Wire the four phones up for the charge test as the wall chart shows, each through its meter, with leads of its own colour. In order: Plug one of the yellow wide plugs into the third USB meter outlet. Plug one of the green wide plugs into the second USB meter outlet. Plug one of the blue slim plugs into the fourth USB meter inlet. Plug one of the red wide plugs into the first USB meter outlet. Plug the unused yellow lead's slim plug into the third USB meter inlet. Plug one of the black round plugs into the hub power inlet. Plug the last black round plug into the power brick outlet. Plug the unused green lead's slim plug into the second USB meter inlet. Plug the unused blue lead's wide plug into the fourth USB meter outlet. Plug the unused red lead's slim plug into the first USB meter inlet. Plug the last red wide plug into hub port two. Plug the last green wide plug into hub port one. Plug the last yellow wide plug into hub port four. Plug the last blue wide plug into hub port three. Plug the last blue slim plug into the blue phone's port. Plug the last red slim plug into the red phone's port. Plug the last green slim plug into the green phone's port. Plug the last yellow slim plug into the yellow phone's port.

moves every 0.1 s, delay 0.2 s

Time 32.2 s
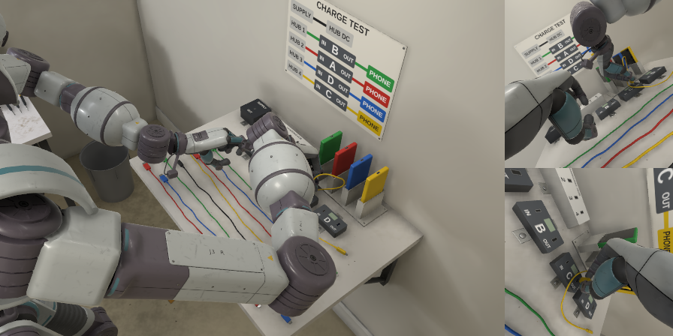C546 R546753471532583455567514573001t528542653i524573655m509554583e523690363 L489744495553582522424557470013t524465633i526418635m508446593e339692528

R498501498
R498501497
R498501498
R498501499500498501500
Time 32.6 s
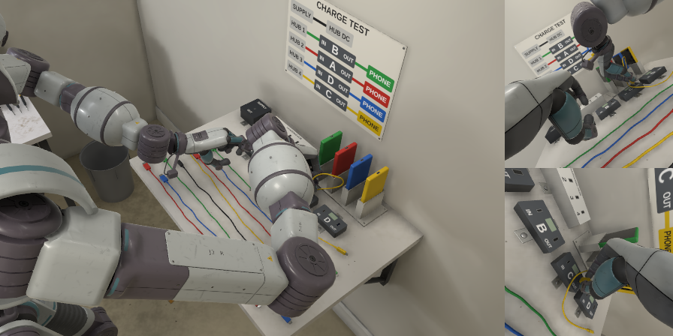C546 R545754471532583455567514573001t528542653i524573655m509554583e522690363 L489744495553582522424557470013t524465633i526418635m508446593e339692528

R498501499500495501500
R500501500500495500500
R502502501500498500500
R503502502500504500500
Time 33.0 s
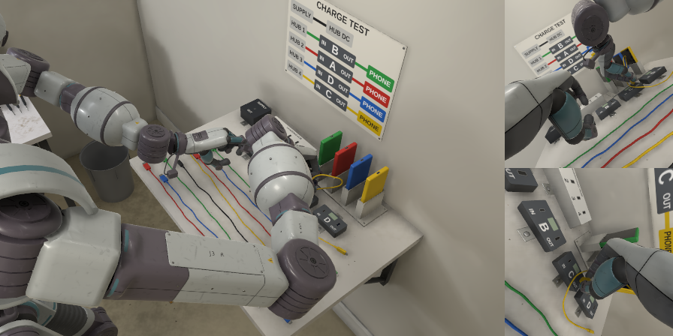C546 R545754471533584456565514575001t529542653i524573655m509554583e523690361 L489744495553582522424557470013t524465633i526418635m508446593e339692528

R503502502500510500500
R501502502500507500500
R500503500500500500500
R500502500500496500500
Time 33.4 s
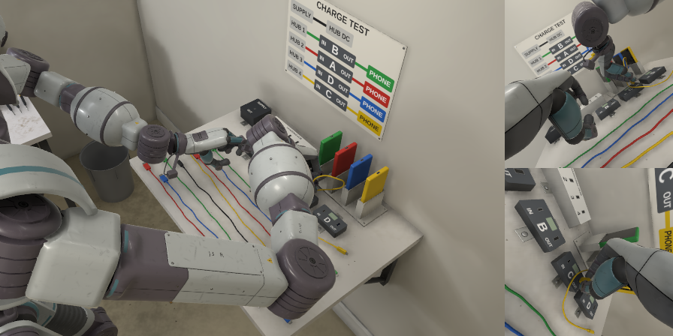C546 R545754471530584454569514571001t528542653i524573655m509554583e522691364 L489744495553582522424557470013t524465633i526418635m508446593e339692528

R500502499
hold
hold
hold
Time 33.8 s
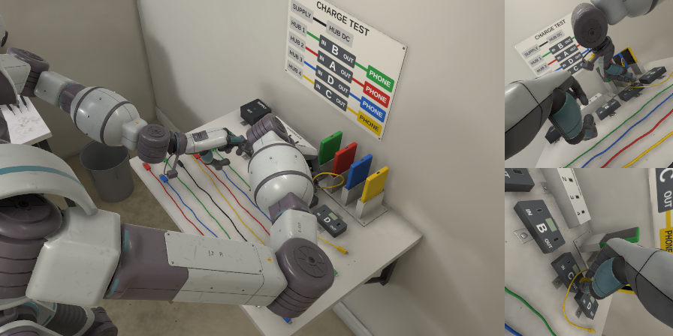C546 R545754471531584455567514573001t528542653i524573655m509554583e522691363 L489744495553582522424557470013t524465633i526418635m508446593e339692528

hold
hold
hold
hold
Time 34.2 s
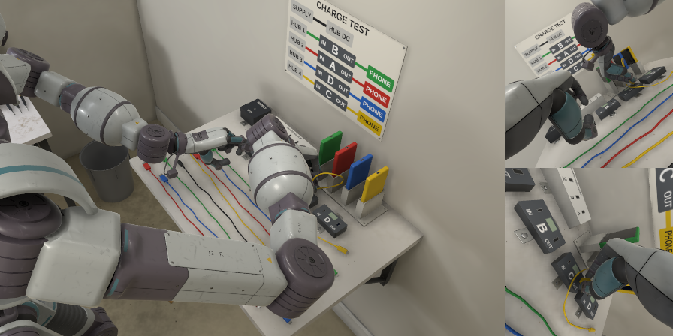C546 R545754471531584455567514573001t528542653i524573655m509554583e522691363 L489744495553582522424557470013t524465633i526418635m508446593e339692528

hold
hold
hold
hold
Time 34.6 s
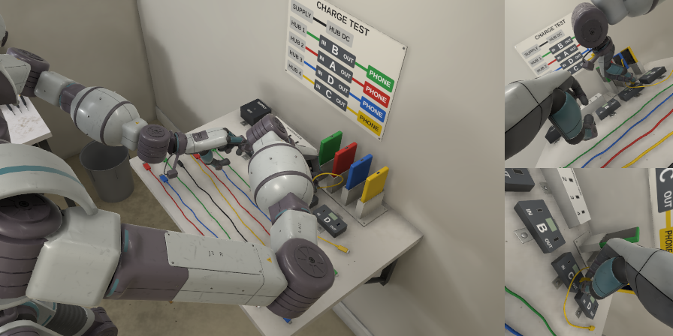C546 R545754471531584455567514573001t528542653i524573655m509554583e522691363 L489744495553582522424557470013t524465633i526418635m508446593e339692528

hold
R501502500500502500500t499518494
R502503500500504500500t497518494e500499505
R502503500500506500500t495519494
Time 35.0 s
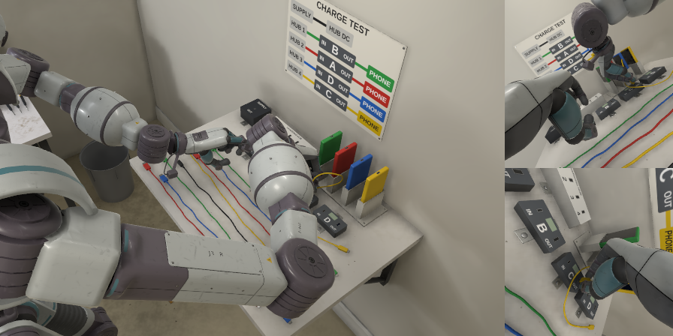C546 R545754471531584455568514572000t527543653i524573655m509554583e522691363 L489744495553582522424557470013t524465633i526418635m508446593e339692528

R501504500500507500500
R499504500500507500500
R498505499499506500500t502519494
R497505499
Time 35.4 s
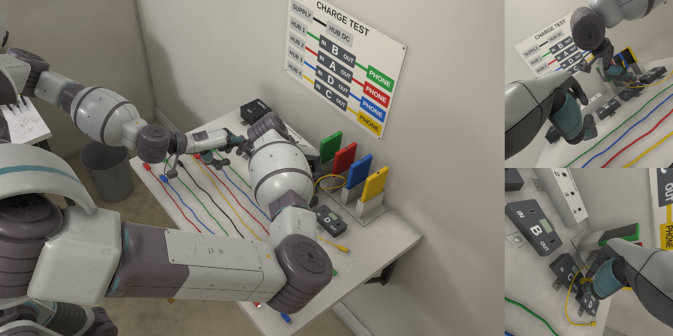C546 R546755471527584453573514567000t522543653i524573655m509554583e522691365 L489744495553582522424557470013t524465633i526418635m508446593e339692528

hold
R498506498
hold
hold
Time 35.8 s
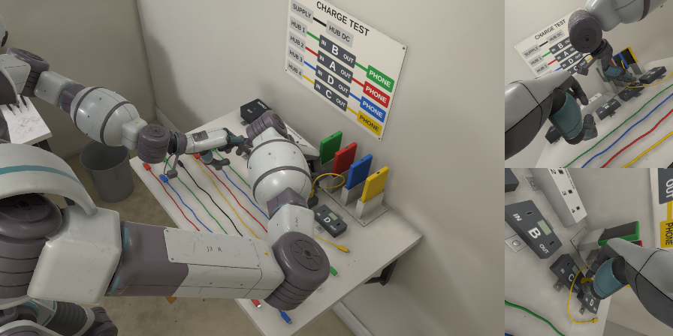C546 R545755471526584452576513564000t522544653i524574655m509554583e521692367 L489744495553582522424557470013t524465633i526418635m508446593e339692528

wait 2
R499504499500502501500
R499504499500505501500
R498504499499507501500
R498504499499507501500
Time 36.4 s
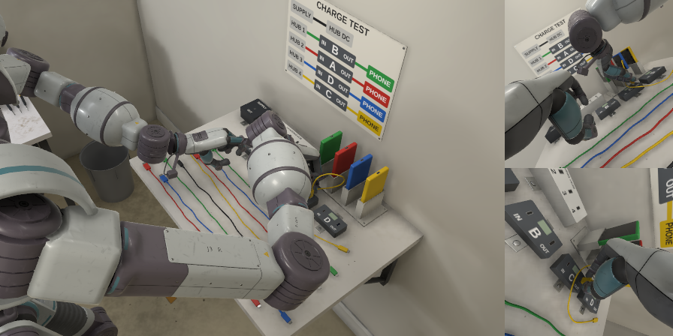C546 R545755471525584452577513563000t522544653i524574655m509554583e521692367 L489744495553582522424557470013t524465633i526418635m508446593e339692528

R498504499499502501500
R497504497499495500500
R497504497499491500500
R497505497500492501500
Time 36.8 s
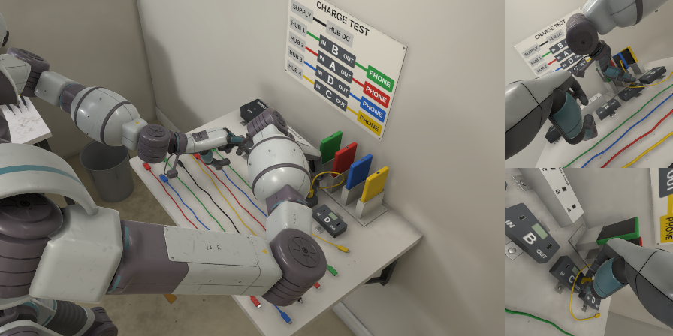C546 R545755472521584450581514557000t522544653i524575655m509554583e519693369 L489744495553582522424557470013t524465633i526418635m508446593e339692528

R498505498500498501500
R499505498500504501500
R499506499499505501500
R498507498
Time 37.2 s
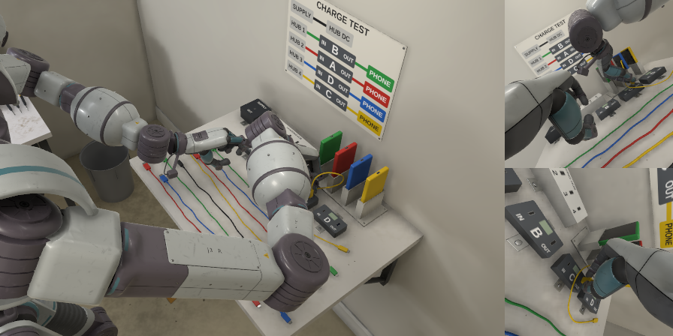C546 R545755471526584452576513564000t522545653i524575655m509554583e520692367 L489744495553582522424557470013t524465633i526418635m508446593e339692528

hold
hold
hold
hold
